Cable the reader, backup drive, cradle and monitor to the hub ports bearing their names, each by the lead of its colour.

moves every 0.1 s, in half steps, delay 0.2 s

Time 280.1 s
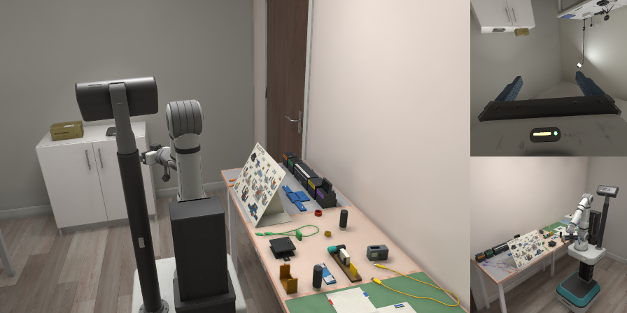C523 R398633589420507560440495420110e464569486

R533504509521500482460
R540506511526500478460
R543504512527498475460
R547504513528498473460
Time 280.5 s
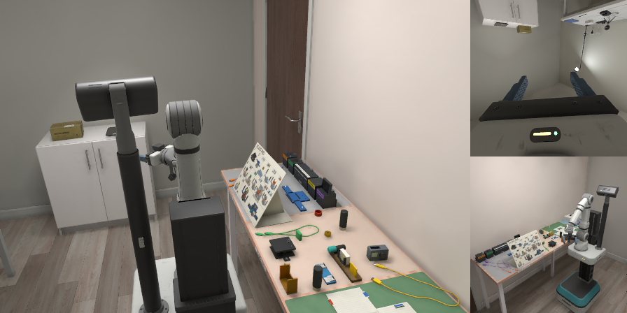C523 R404634590421509561441513421079e463569485

R549504512528498473460
R549506512528500473500
R549506512528498473500
R549504512530498470500
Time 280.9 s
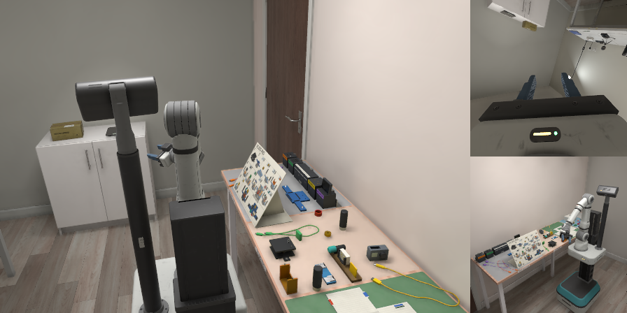C523 R414635593422511562447539425043e463569485

R552504509530498470500
R551504507528498471500
R552506509526498472500
R555506510526496472500
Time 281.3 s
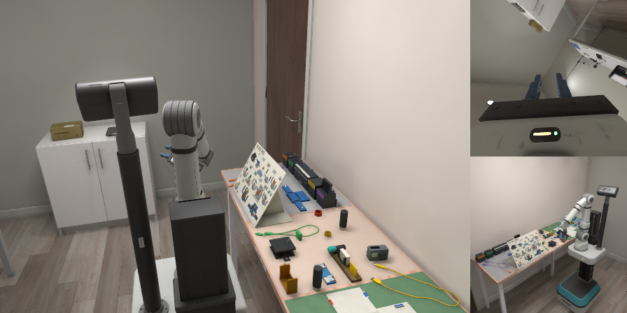C523 R424636594424515563459564435030e462569486

R556504507527496469500
R558504507527496469500
R558504507525496470500
R560506508525496470500
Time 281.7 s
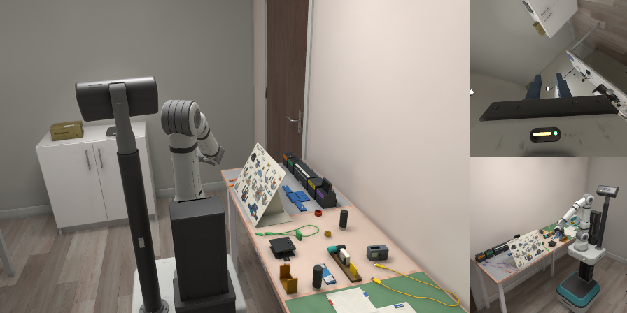C523 R436637596426519564476582448030e461568487

R562504505524494468500
R563504503524494468500
R565504504524494466500
R567506503522494467500
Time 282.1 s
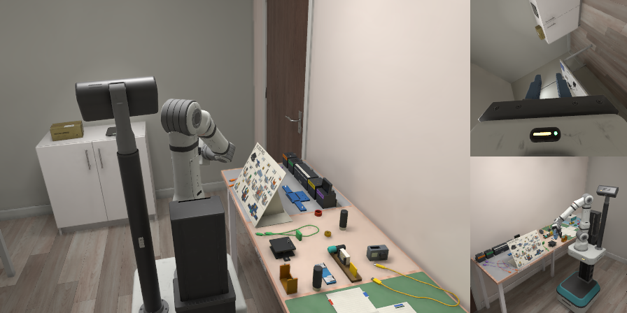C523 R447637597428524565495592461030e461568489

R571504502522494467500
R574504499520492467500
R578506499520492467500
R580508499519492465500
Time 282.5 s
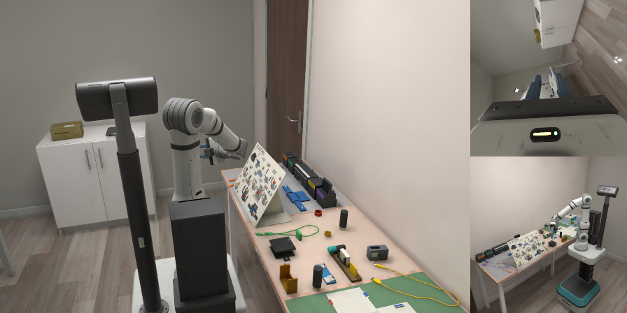C523 R461638597431530566519595476030e462568492

R583508495519492465500
R586506492519490465500
R591508488517490464500
R597508486515490465500
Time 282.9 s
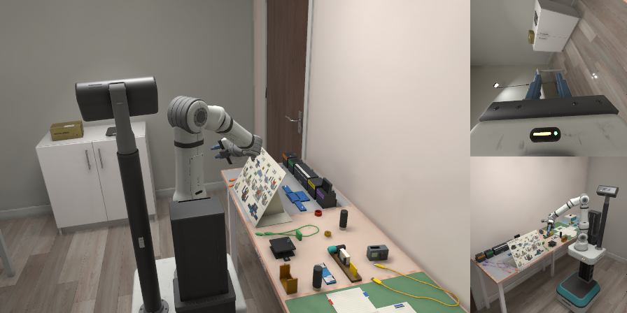C523 R480640596435538566545589493030e467569497

R598510482515490465500
R603512478513488466500
R606514475510488464500
R609512471510488464500
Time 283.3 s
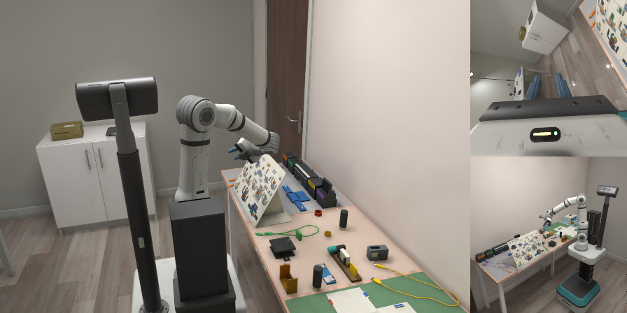C523 R500642592441547566566575506030e473569501

R609514467510488464500
R610516462507486468500
R611518460506486468500
R611520455506486470500
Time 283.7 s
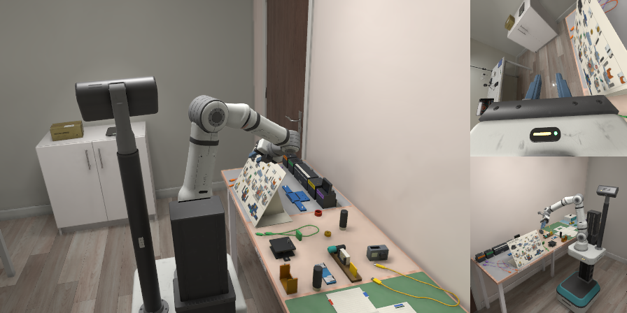C523 R522645585447556564581556517030e482571504

R609520450504488471500
R608522446502488471500
R605524443501488472500
R603526439499486475500
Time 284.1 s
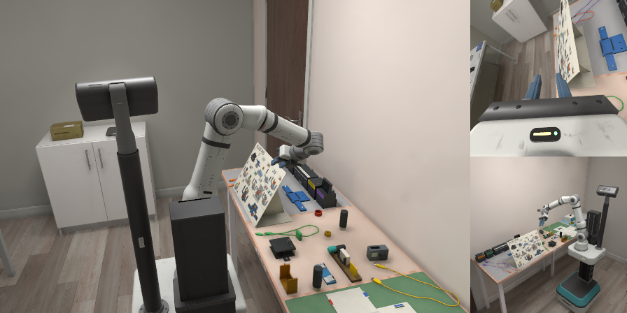C523 R545649574454565561589538527030e493574505

R600526436500486477500
R597528433499488479500
R594530430499488479500
R592532426497488480500
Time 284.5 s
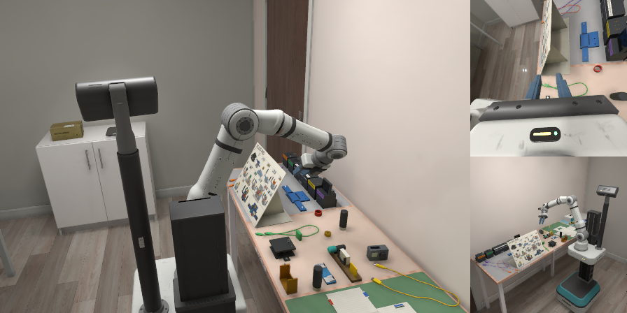C523 R563653563459571557591525534030e502578505

R582532428496488482500
R553522453
R519508482499498496500
R500500500499500498500
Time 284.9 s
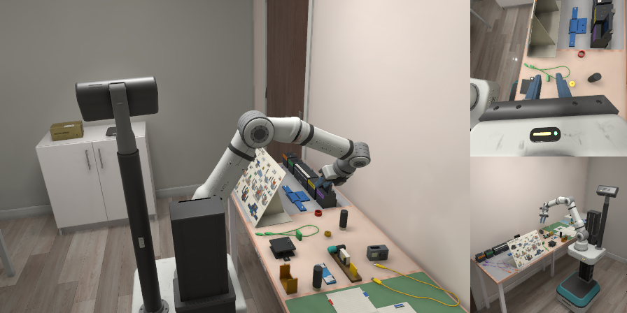C523 R581660547464577552590514542030e515584502

hold
R501500502
hold
hold
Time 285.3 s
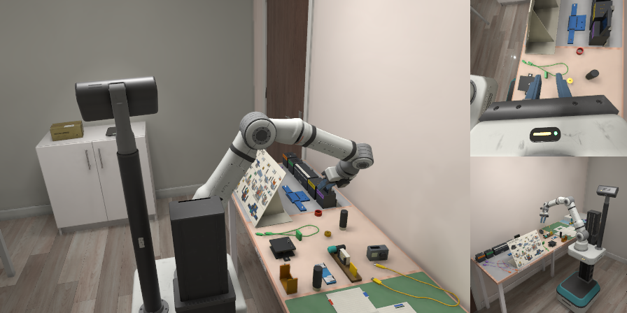C523 R581660547464578552590513542030e515584502

hold
R501498502
hold
hold
hold
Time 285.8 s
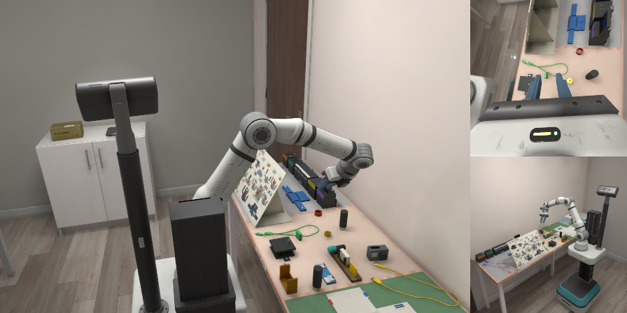C523 R581660547464578552590513542030e515584502

R531516468500496494500
R563530433498490488500
R581540411495488487500
R576542411495488487500
R570542411495488487500
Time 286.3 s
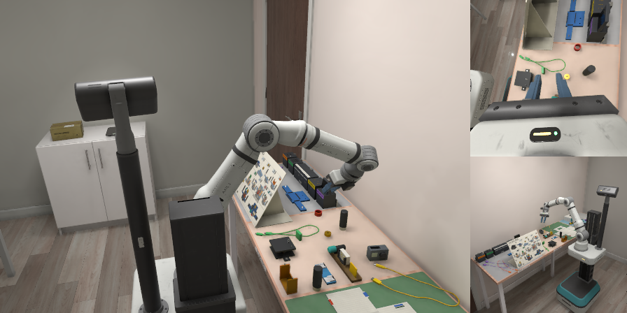C523 R589664539466580550589509545030e523589499

R569546407495488487500
R563548405494488489500
R557550405494488489500
R552552409495490491500
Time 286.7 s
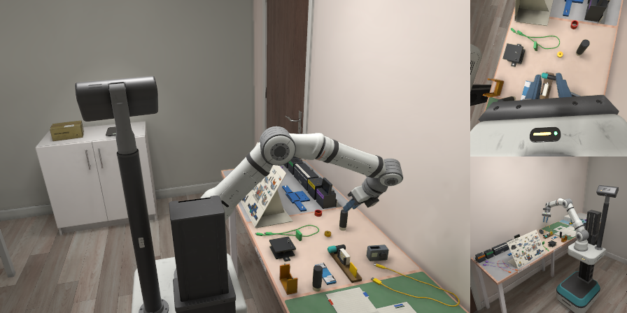C523 R603673520469584544585503553030e533598492

R547554413495490491500
R543558419493490492500
R539560424494492494500
R533564433496494495500
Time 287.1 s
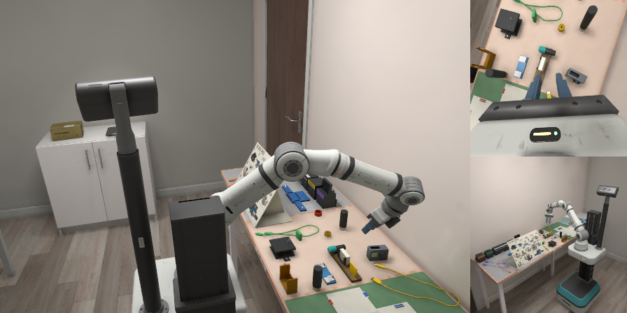C523 R613683501471587539581501559030e542608486

R526564444496494495500
R516564462
R508560482
R504546492
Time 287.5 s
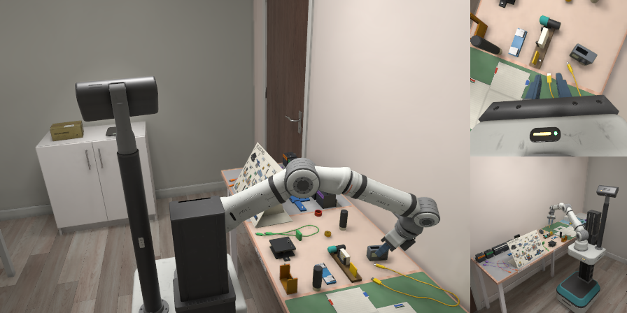C523 R619695489472589535578500562030e547616481

R502530499499498498500
R500514500
hold
hold
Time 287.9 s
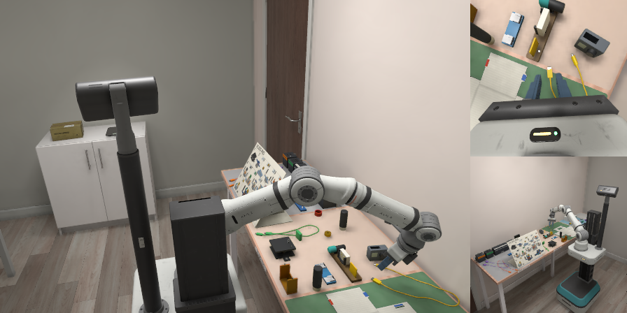C523 R620704487472590534577500563030e550621480

hold
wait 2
R499506503
R499516503
R498532505
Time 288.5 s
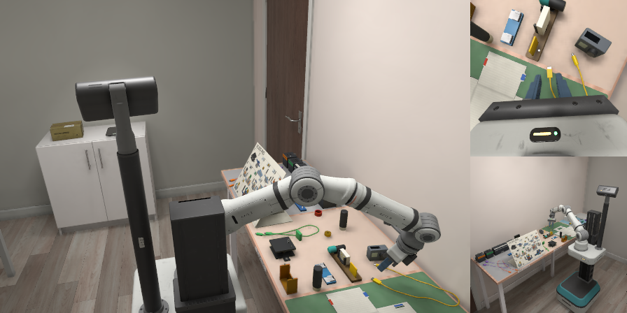C523 R620705487472590534577500564030e550621480

R496544506
R496552508500502500500
R496552508
R496548506
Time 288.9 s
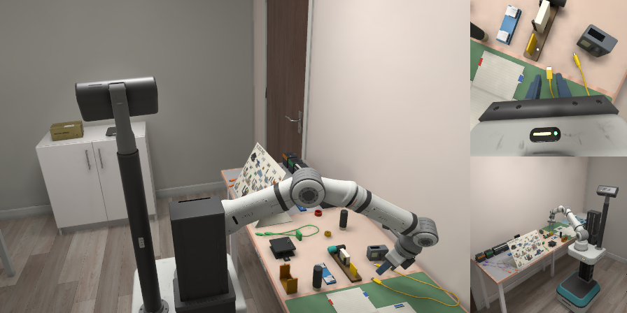C523 R620711488472590534577500564030e551623480

R497540503
R499530503
R500524500
R500516500
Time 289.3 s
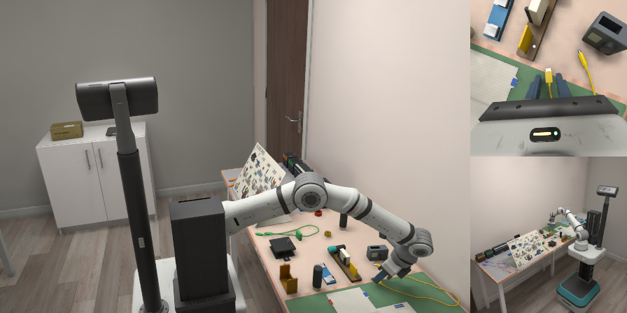C523 R619721489473590534578500563030e553627481

R500510500
hold
hold
R500506500500500500470
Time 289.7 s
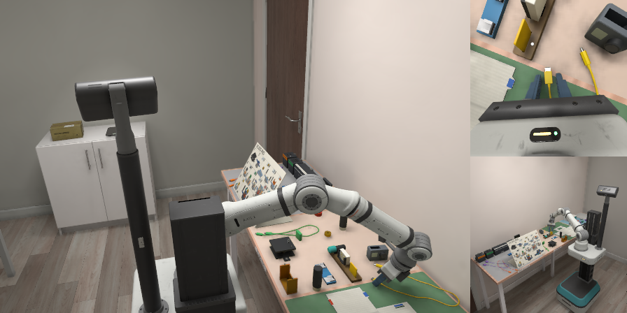C523 R619723489473590534578500563030e553628481

hold
R500504500
hold
hold
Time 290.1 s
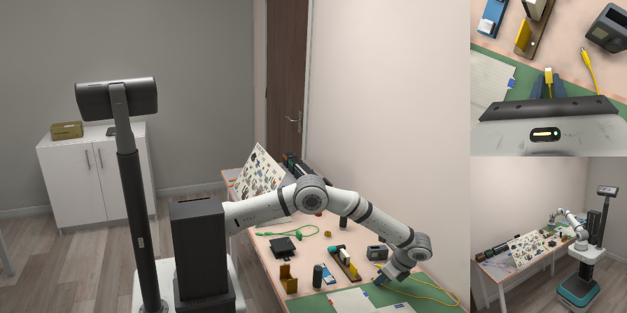C523 R619723489472590534578500563015e553628480

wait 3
R503500503
R503496503
R501486504500502500500
R501476502500504500500
R501468502503508501500
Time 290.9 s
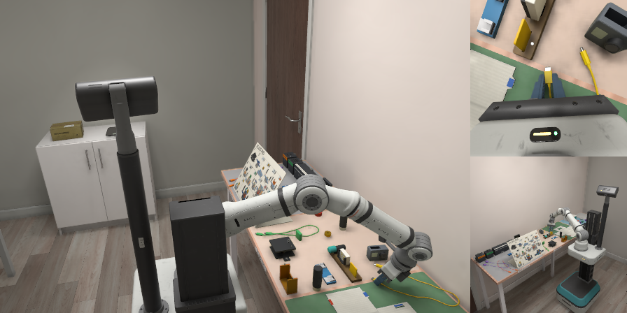C523 R619723489472590534578500563014e553628481

R503462503503510503500
R504452505503512503500
R507444508503514501500
R508438510505518502500
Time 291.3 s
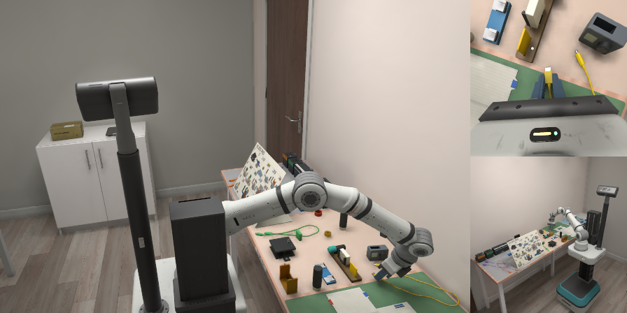C523 R620716490473589537581500559014e551624480

R508430510505520502500
R509422512507522502500
R511414513507524502500
R512408515508528504500
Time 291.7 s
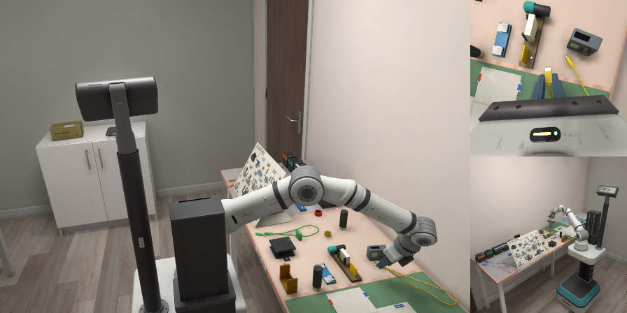C523 R621705491477588542587500549014e549620480

R514402516508530504500
R514396516510532503500
R517394517510534503500
R517392517510534503500
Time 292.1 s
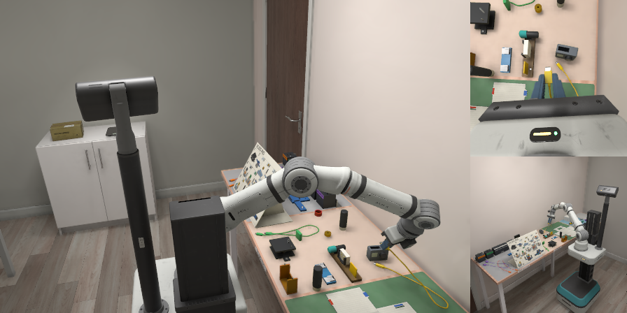C523 R624684494485585551596499529014e543610479

R517392517511534502500
R517392517511534500500
R519392517511536500500
R519392518510536498500
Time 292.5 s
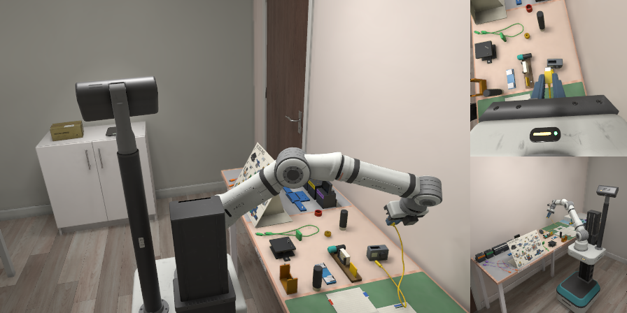C523 R627665498496581558600499508014e539605479

R519394518510534498500
R519392517510534498500
R521392516510534498500
R518392515511536496500
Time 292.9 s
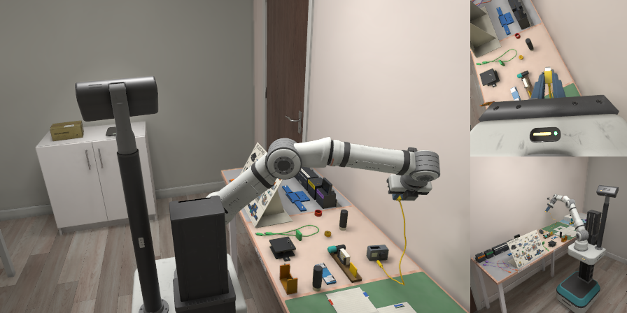C523 R631643501511577563599499483014e532598480

R517392513511536496500
R517392511511536494500
R516392509509534495500
R514392510509534495500
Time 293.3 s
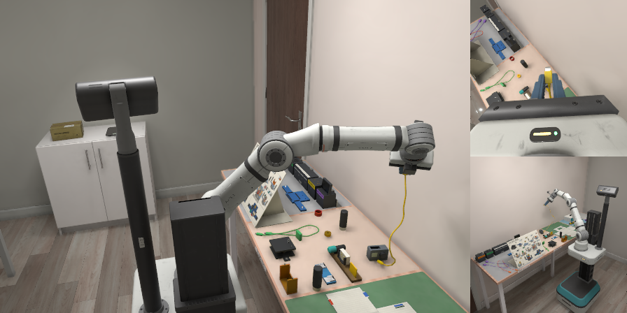C523 R634621504529572563591499459014e527593482

R512394510509534495500
R509396512508536493500
R502396512507536491500
R492400513507536491500
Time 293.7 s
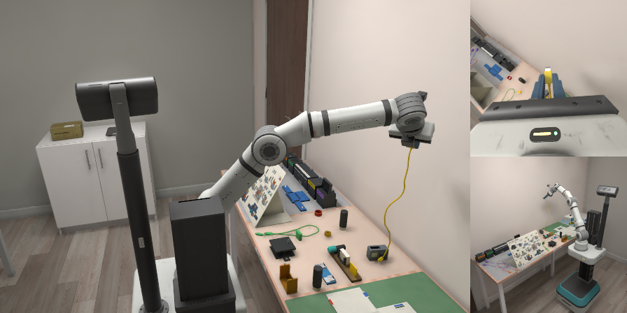C523 R638599506546567559579499438014e523589484

R487408517507534491500
R480420520507534491500
R474428522505532492500
R462436524505530492500
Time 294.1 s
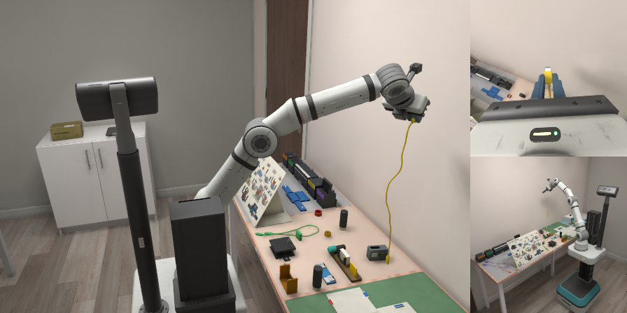C523 R636577509565560547559499419014e513582489

R455444529504526492500
R448454532504524494500
R443462536502522495500
R437474542502520495500
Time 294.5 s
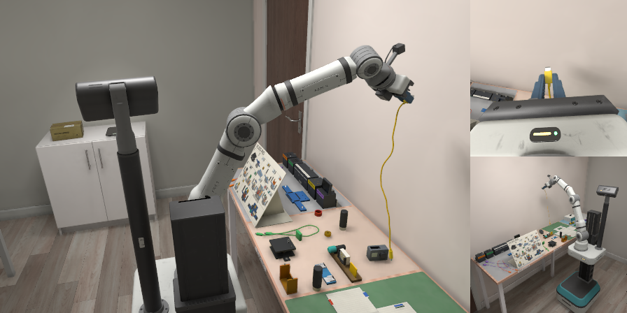C523 R629565514577554534541499409014e499575493

R432484548502518495500
R434494552501514497500
R436504553501512497500
R441512553501508497500
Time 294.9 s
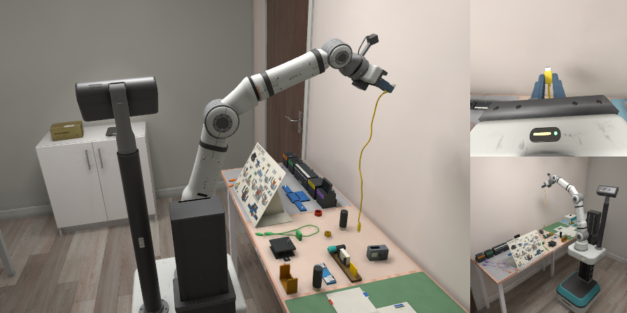C523 R616560523583550524528500404014e483571495

R442514553501506497500
R449516548500504500500
R458518543
R473512527
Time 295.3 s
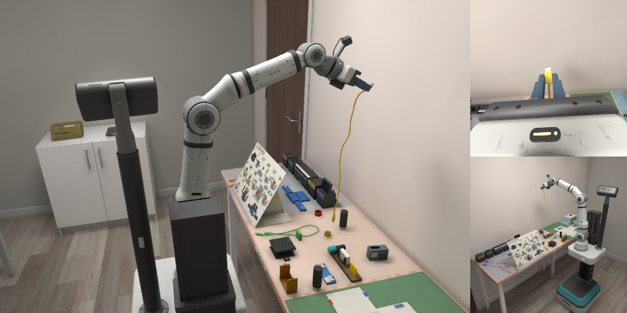C523 R605561533585548520523500403014e473569495

hold
hold
hold
hold
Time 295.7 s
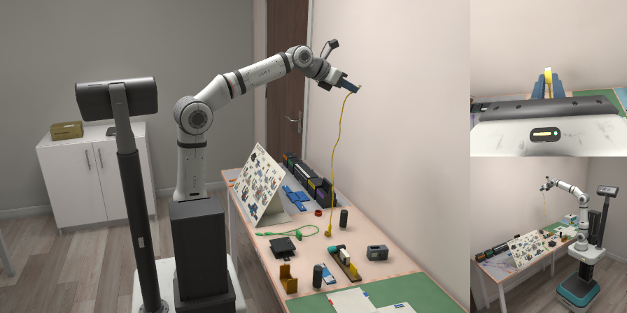C523 R599564539585549519522500402014e469569494

hold
hold
hold
hold
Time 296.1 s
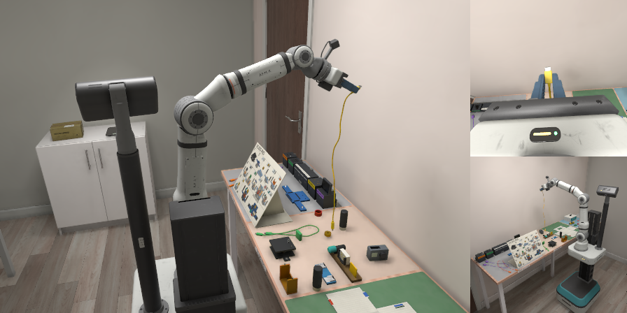C523 R599564539585549519522500402014e469569494

hold
hold
hold
hold
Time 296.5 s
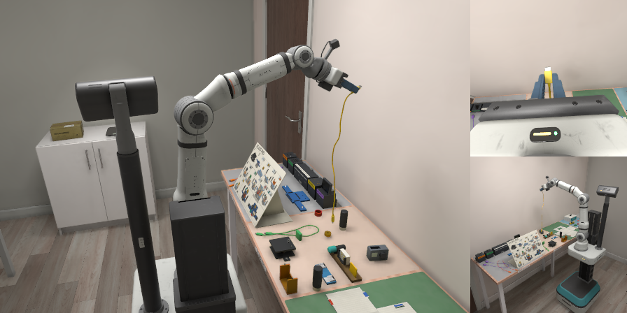C523 R599564539585549519522500402014e469569494

R488506513
R478512527
R474514533
R479512531
